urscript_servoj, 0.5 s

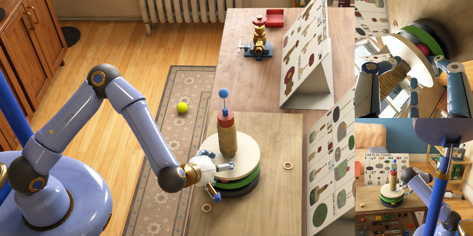R joints -60 58 -68 115 -69 -87 -68, 510 257 134, 24 74 -63, -92 -4 -40, 60, tips 0 -38 147, 33 19 147, -33 19 146. Torso joints 528. Base. Camera 849 -609 1311, -32 62 -71, 93 34 -13
servoj([-1.0535, 1.0073, -1.1857, 2.0152, -1.2048, -1.5157, -1.1926])
rq_move(148)
set_thumb([0.000, -0.038, 0.147])
set_index([0.033, 0.019, 0.147])
set_middle([-0.033, 0.019, 0.146])
set_torso([0.528])
set_base([0.000, 0.000, 0.0000])

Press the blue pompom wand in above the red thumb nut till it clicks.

servoj([-1.0501, 1.0094, -1.1830, 2.0053, -1.2038, -1.5126, -1.1869])
rq_move(146)
set_base([0.000, 0.000, -0.0001])
